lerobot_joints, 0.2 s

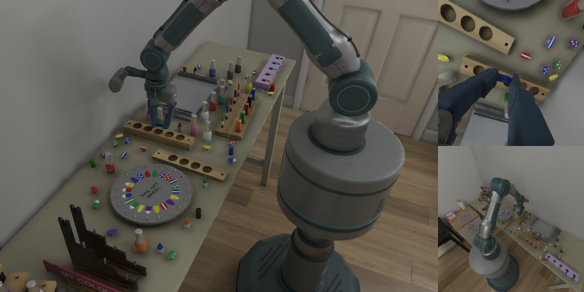R joints -29 39 102 -1 35 94, 529 271 889, 5 2 -100, 90 44 6, 25. Torso joints 189. Base. Camera -248 969 1672, 46 -61 -64, -78 -63 5
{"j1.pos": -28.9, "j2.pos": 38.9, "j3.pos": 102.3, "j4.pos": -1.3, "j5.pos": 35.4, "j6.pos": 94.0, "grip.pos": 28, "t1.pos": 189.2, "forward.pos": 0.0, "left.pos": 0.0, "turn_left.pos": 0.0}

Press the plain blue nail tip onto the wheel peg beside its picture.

{"j1.pos": -34.7, "j2.pos": 40.8, "j3.pos": 99.1, "j4.pos": -2.9, "j5.pos": 36.4, "j6.pos": 108.0, "grip.pos": 0, "t1.pos": 189.2, "forward.pos": 0.0, "left.pos": 0.0, "turn_left.pos": 0.0}
